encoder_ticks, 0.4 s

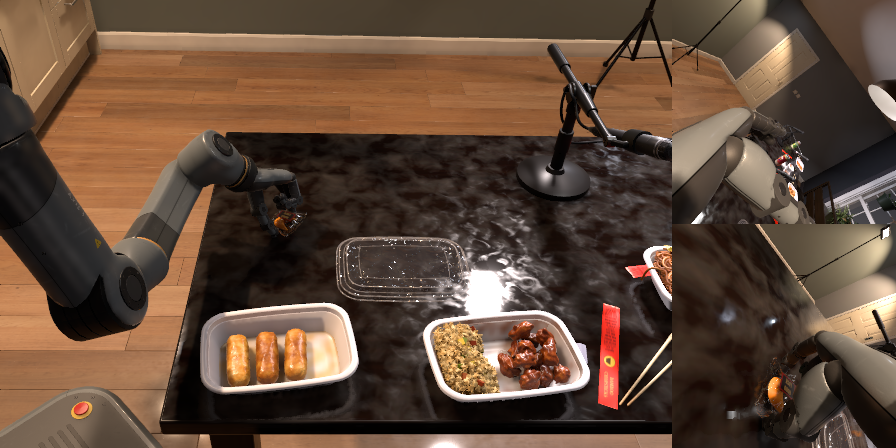R joints 5 24 -41 96 -22 -63 37, 535 -177 19, 12 -38 -92, 98 17 6, 33, tips 17 13 124, 27 81 125, 6 44 70, -13 40 62. L joints 43 48 -4 92 -76 54 -121, 596 107 625, -7 -100 -1, -99 7 10, 96, tips 17 13 122, 29 -106 124, 6 -107 125, -18 -107 121. Torso joints 707. Camera -63 -870 763, 56 53 -64, 70 -72 2
2102,2316,1584,3139,1802,1334,2469,33,17,13,124,27,81,125,6,44,70,-13,40,62,2543,2597,2001,3091,1184,2666,677,96,17,13,122,29,-106,124,6,-107,125,-18,-107,121,707

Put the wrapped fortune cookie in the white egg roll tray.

2094,2352,1600,3228,1856,1311,2400,30,17,14,124,27,79,125,6,44,70,-13,41,63,2543,2597,2001,3092,1184,2666,677,96,17,13,122,29,-106,124,6,-107,125,-18,-107,121,707
